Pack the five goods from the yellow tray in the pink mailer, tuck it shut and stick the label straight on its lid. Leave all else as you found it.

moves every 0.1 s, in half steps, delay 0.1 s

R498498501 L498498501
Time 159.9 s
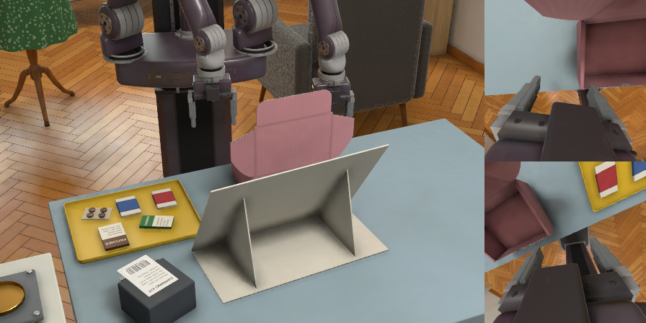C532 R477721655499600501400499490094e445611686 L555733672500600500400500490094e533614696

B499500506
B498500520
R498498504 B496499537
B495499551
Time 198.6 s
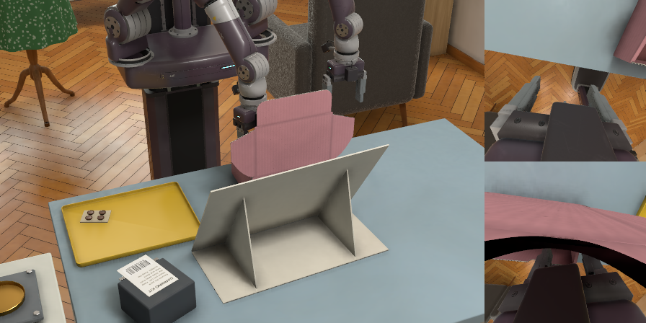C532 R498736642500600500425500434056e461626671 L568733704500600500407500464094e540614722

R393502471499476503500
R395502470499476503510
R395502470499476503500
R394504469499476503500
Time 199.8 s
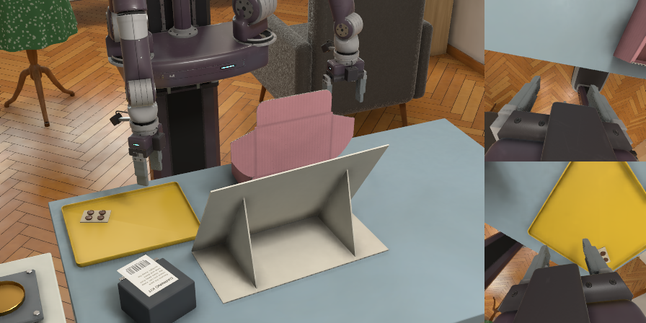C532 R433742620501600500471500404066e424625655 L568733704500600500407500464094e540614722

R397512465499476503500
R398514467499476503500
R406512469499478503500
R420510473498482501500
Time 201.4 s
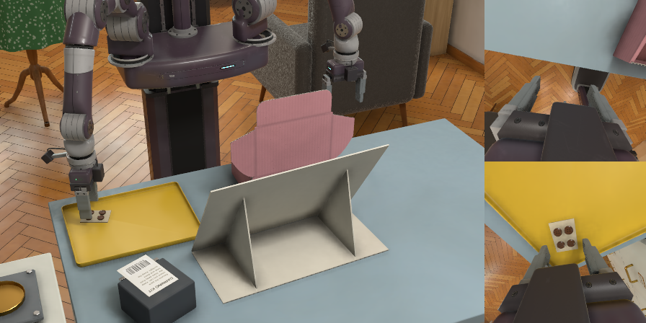C532 R401757607500600500498500400066e406641644 L568732704500600500407500464094e540614722

R499524503
R499520503
R501512502
hold
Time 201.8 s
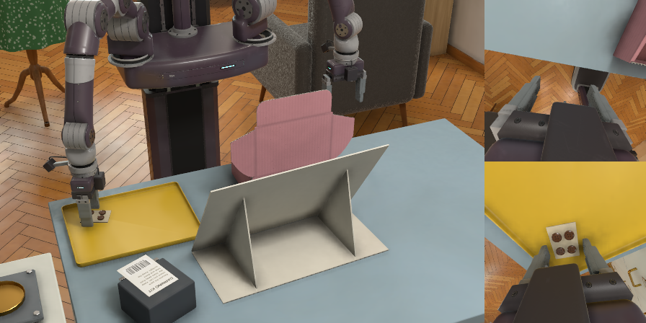C532 R401761607500600500498500400066e406644643 L568732704500600500407500464094e540614722

R500506500498500501482
hold
hold
hold
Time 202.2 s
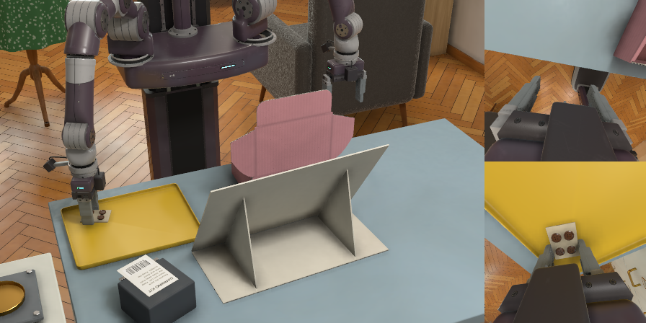C532 R401761607500600500499500400050e406644643 L568733704500600500407500464094e540614722

R499506503497500499490
R499506503497500499490
R499506503498500501490
hold
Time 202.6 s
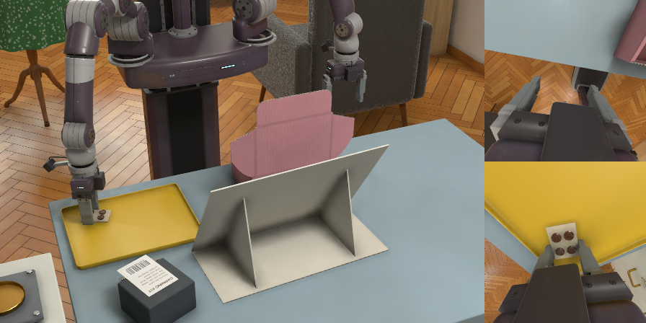C532 R401761607500600500499500400049e406644643 L568733704500600500407500464094e540614722

hold
hold
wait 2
R499486503
R499464503
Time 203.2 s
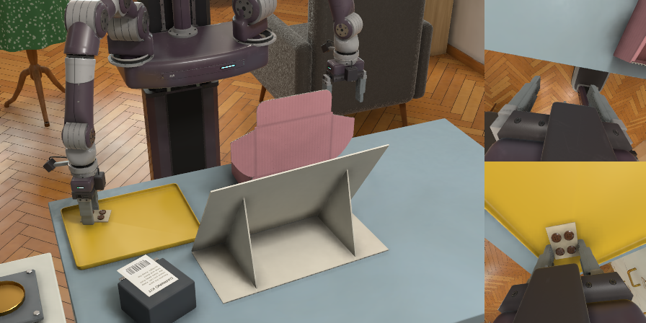C532 R401760607500600500499500400049e406643643 L568733704500600500407500464094e540614722

R499434505
R497414511
R494410517
R491418521
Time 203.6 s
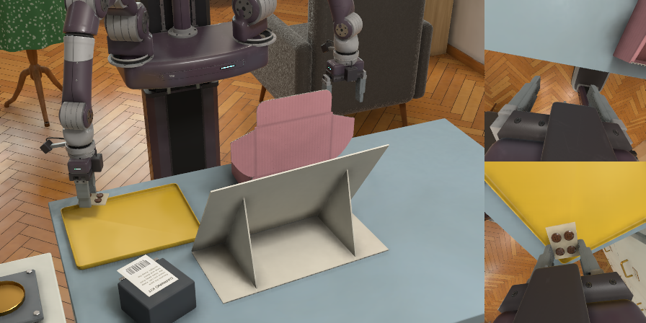C532 R401744609499600498499498400049e406630650 L568732704500600500407500464094e540614722

R492436518
R495458515
R496480509
hold
